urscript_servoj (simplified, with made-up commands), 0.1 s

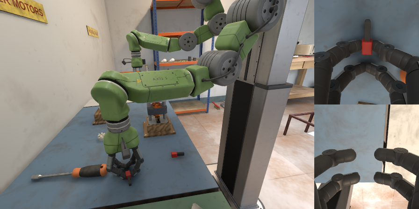R joints 13 -29 83 50 133 130 -151, 453 -284 981, 0 0 -100, 1 -100 0, 22, tips 18 -20 131, 18 18 131, -18 17 131, -18 -17 131. L joints 13 8 17 67 37 -113 -142, 506 292 834, 0 0 -100, 97 24 0, 7, tips 19 12 145, 18 -11 145, -18 -6 145, -18 3 145. Torso joints 827. Base. Camera 433 631 1174, -9 -92 -37, -99 12 -6
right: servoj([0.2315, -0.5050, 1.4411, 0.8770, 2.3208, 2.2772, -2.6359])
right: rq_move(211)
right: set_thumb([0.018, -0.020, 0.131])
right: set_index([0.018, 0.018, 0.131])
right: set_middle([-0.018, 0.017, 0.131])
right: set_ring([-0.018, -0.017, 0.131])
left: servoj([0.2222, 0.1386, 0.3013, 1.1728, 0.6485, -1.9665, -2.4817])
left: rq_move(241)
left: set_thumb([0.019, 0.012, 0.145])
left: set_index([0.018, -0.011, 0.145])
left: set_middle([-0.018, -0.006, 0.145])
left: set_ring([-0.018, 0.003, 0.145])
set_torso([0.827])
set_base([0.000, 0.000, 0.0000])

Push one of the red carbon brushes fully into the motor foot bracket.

right: rq_move(215)
right: set_thumb([0.018, -0.019, 0.131])
right: set_index([0.018, 0.018, 0.130])
right: set_middle([-0.018, 0.016, 0.131])
right: set_ring([-0.018, -0.017, 0.130])
left: servoj([0.2215, 0.1297, 0.3171, 1.1844, 0.6623, -1.9932, -2.4669])
left: rq_move(255)
left: set_thumb([0.019, -0.019, 0.126])
left: set_index([0.018, 0.031, 0.114])
left: set_middle([-0.018, 0.036, 0.111])
left: set_ring([-0.018, -0.038, 0.110])
set_base([0.000, 0.000, 0.0001])
